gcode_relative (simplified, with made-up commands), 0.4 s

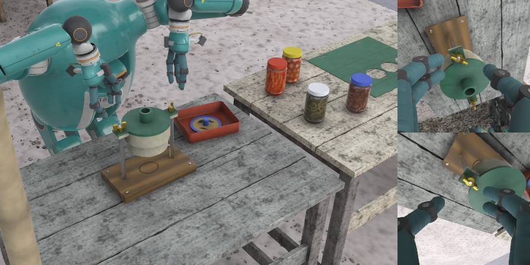R 412 -197 296, 16 19 -97, -48 87 9, 50, tips 0 -34 145, 12 33 146, -12 33 147. L 447 29 297, 16 -19 -97, 87 -43 23, 51, tips 0 34 145, 12 -33 147, -12 -33 147. Base. Camera 1465 -918 1110, -57 58 -58, 71 71 1

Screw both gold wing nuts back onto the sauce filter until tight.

T1 G91 G1 X-2.6 Y-21.4 Z20.9 A9.5 B-7.6 C-0.6 S49.7
T2 G91 G1 X3.0 Y22.3 Z21.3 A-9.4 B-7.4 C0.8 S50.1
